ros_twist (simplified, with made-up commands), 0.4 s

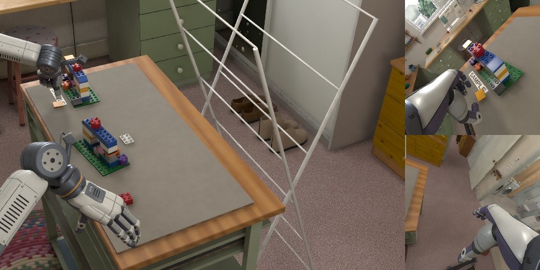R 615 -107 295, 0 0 -100, 100 0 0, 96, tips 15 -12 123, 21 106 124, 4 106 125, -13 107 122, -28 104 102. L 251 708 70, 0 0 -100, 38 -93 0, 26, tips 16 -18 107, 17 -75 107, 6 -43 75, -10 -40 66, -21 -39 60. Base. Camera 855 -947 1214, -5 79 -61, 100 9 4

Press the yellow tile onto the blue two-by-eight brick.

right_twist: {linear: {x: 0.000, y: 0.000, z: 0.000}, angular: {x: 0.00, y: 0.00, z: 0.00}}
right_gripper: {position: 0.096}
right_thumb: {thumb_x: 0.000, thumb_y: 0.000, thumb_z: 0.000}
right_index: {index_x: 0.000, index_y: 0.000, index_z: 0.000}
right_middle: {middle_x: 0.000, middle_y: 0.000, middle_z: 0.000}
right_ring: {ring_x: 0.000, ring_y: 0.000, ring_z: 0.000}
right_little: {little_x: 0.000, little_y: 0.000, little_z: 0.000}
left_twist: {linear: {x: -0.018, y: 0.017, z: -0.076}, angular: {x: -0.01, y: 0.00, z: 0.06}}
left_gripper: {position: 0.026}
left_thumb: {thumb_x: 0.000, thumb_y: 0.000, thumb_z: 0.000}
left_index: {index_x: 0.000, index_y: 0.000, index_z: 0.000}
left_middle: {middle_x: 0.000, middle_y: 0.000, middle_z: 0.000}
left_ring: {ring_x: 0.000, ring_y: 0.000, ring_z: 0.000}
left_little: {little_x: 0.000, little_y: 0.000, little_z: 0.000}
cmd_vel: {linear: {x: 0.000, y: 0.000}, angular: {z: 0.000}}
